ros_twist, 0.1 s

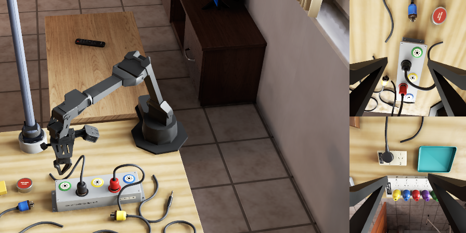R 396 -470 980, 0 0 -100, 1 100 0, 66. L 318 70 970, 0 -9 -100, -100 2 0, 66. Camera 1593 -9 2239, -72 25 -65, 29 96 5

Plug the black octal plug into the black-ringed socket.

finished: true
